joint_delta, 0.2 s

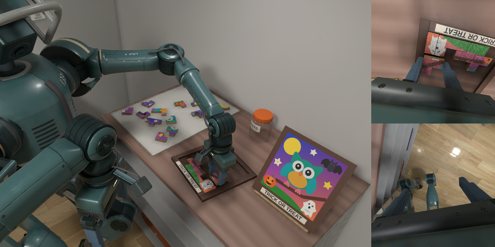R joints 115 58 -93 122 -69 98 -114, 354 -219 251, 0 0 -100, 0 -100 0, 110. L joints 91 24 -108 75 -84 74 -89, 539 125 41, 0 0 -100, -65 76 0, 44. Torso joints 296. Base. Camera 566 -532 756, -15 78 -61, 98 20 1

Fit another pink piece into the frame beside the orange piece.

L498501499500499498500497 B500500500
